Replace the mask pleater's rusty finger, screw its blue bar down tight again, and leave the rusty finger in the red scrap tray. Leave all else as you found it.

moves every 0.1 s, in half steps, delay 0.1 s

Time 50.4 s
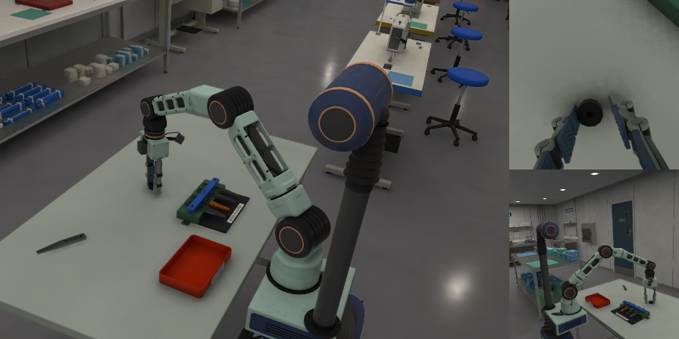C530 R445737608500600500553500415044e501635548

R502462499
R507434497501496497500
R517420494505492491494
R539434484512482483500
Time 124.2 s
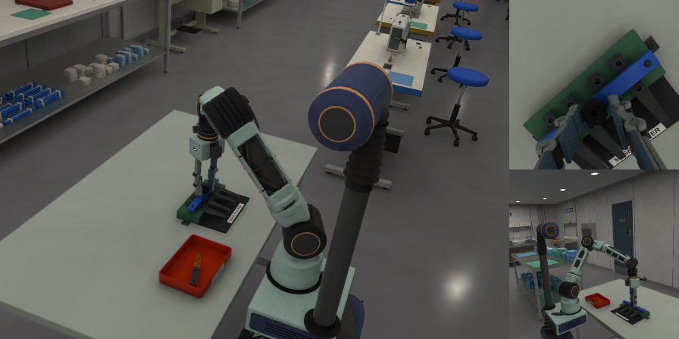C530 R487725593500600500571500570040e500622512

R500498500498404501500
R503498501498388501500
R500500500499388498500
R498500501500388500500
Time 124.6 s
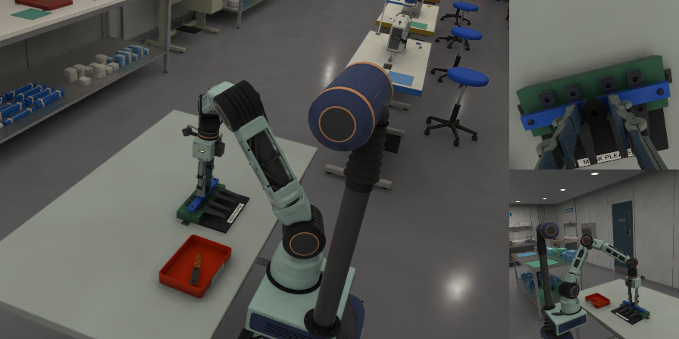C530 R488724593500600500511500599041e509617516

R500500500500386500500
R503500501500388500500
R500500500497386499500
R500500500497390499500e519494513
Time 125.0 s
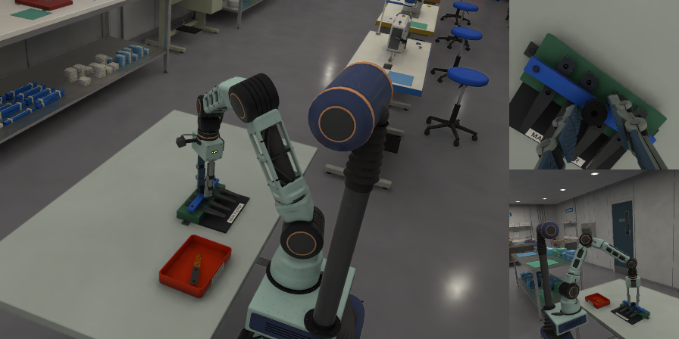C530 R488725593500600500424500564041e516613521

R500498500498390501500
R500500500500386500500
R500500500500386500500
R499500498498386501500
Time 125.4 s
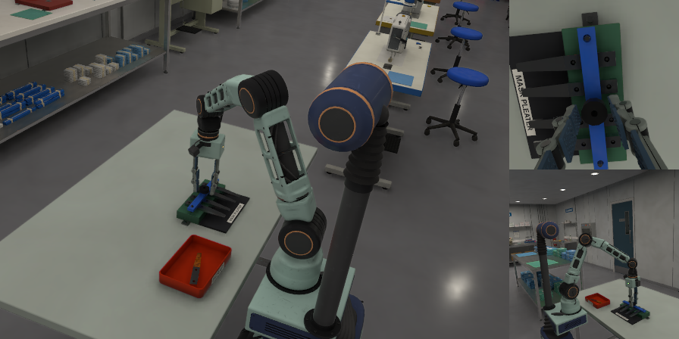C530 R488724593500600500400500496041e521612523

R500500500497386499500
R501500502499386498500
R500500500500386500500
R500500500500390500500
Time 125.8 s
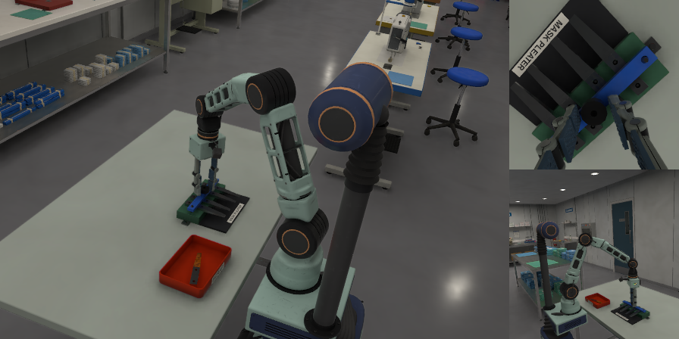C530 R488724593500600500439500421041e525611526

R500500500500388500500
R500500500498388501500
R500500500499386498500
R500500500499386498500
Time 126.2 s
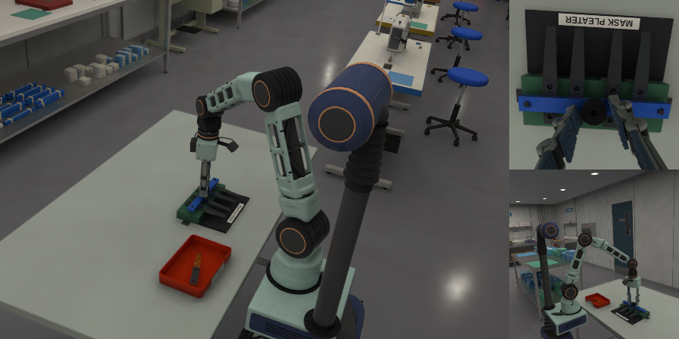C530 R488724593500600500519500402041e528611528

R500500500500394500460
R500500500498430501500
R500500500500470500500
R499500498500492500500
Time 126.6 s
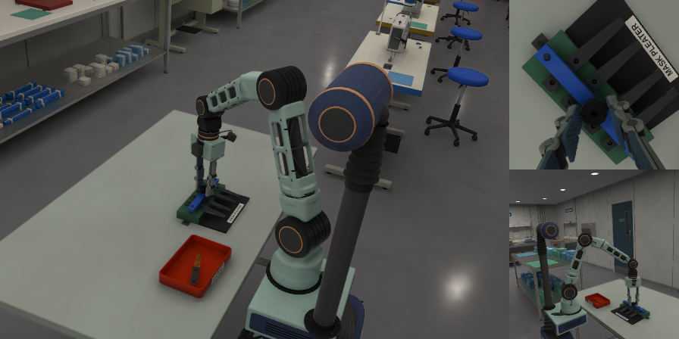C530 R488724593500600500575500434031e530610530

hold
hold
hold
hold
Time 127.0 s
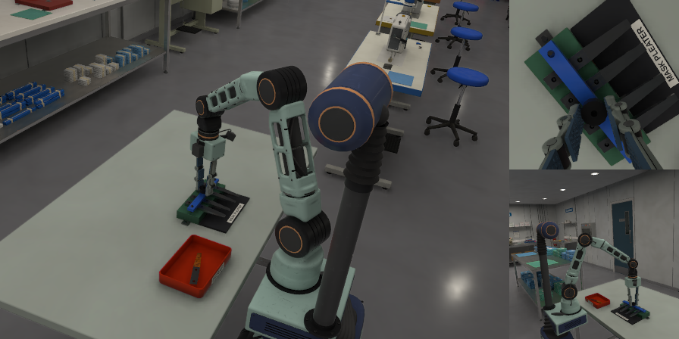C530 R488724593500600500575500434030e530610530

R500500500500548500500e488500492
R499500498500596500500
R499500498500612500500
R499500498501612502500
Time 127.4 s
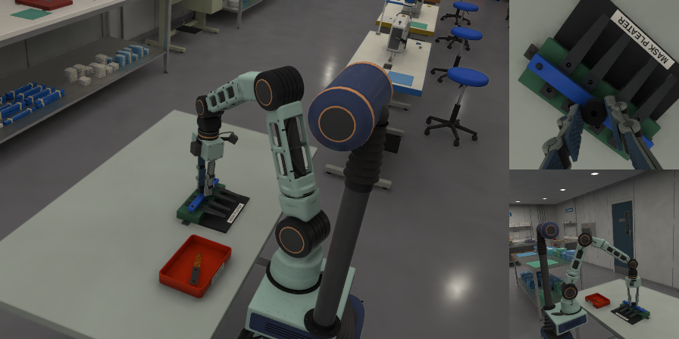C530 R488724593500600500538500408030e527611528

R500500500503614501500
R500500500503612501500
R500500500503612501500
R498500501503610501500
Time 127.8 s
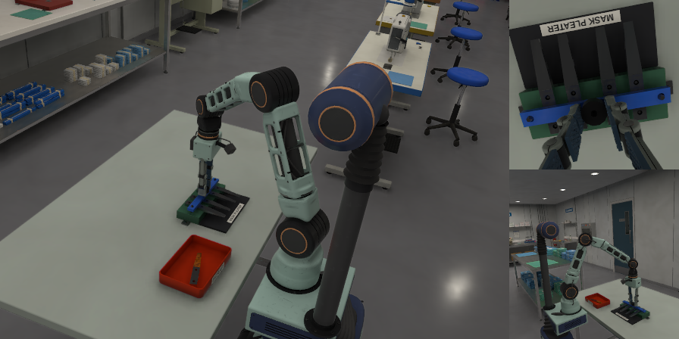C530 R488724593500600499446499416030e524611526

R498500501502614499500
R500500500500500500500
hold
hold
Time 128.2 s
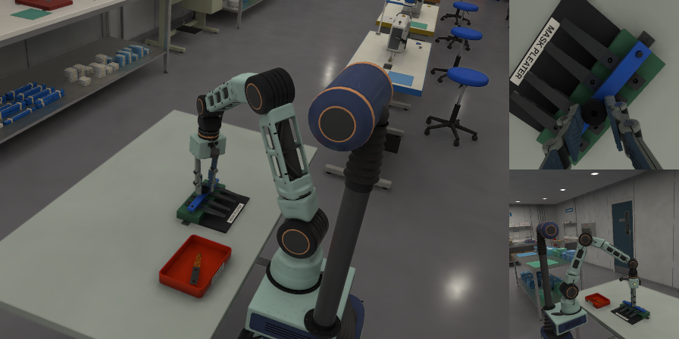C530 R488724593500600499429499430030e524611526

hold
hold
R500500500500500500500
R500500500500512500500
R500500500500528500500
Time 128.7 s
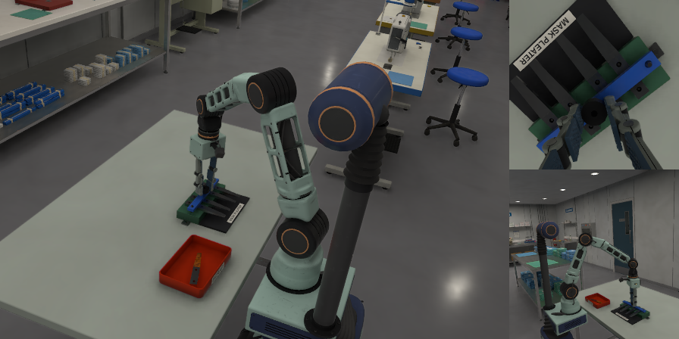C530 R488724593500600499429499430030e524611526

R500500500500540500500
R500500500500540500500
R500500500500526500500
hold
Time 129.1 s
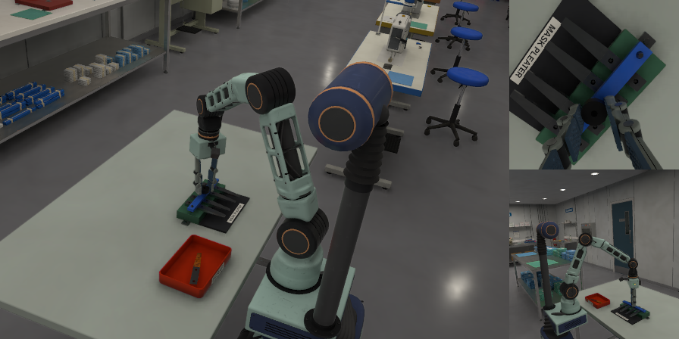C530 R488724593500600499415499448030e523611526

hold
R500500500500506500522
hold
hold
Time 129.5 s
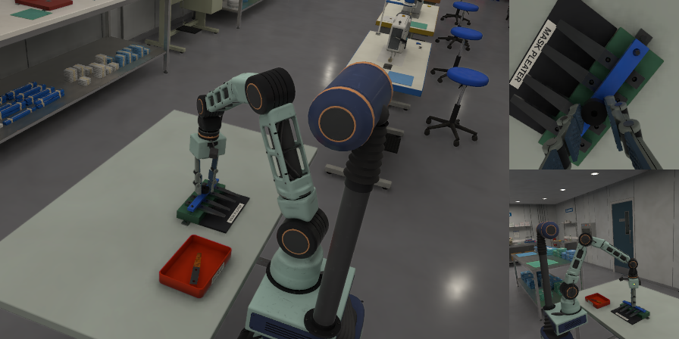C530 R488725593500600499414499449034e523612526

hold
hold
hold
hold
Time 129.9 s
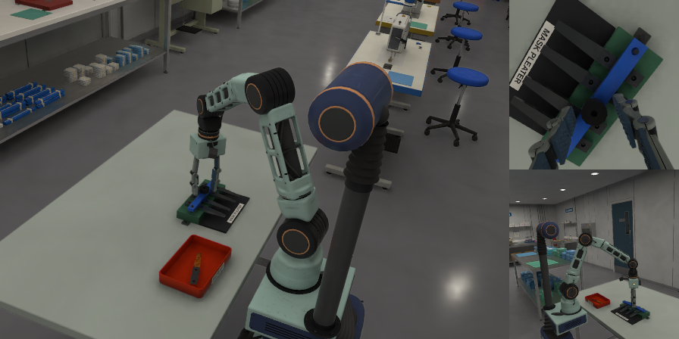C530 R488724593500600499413499450053e523611525

Re490502493
hold
Re483504488
R500490500
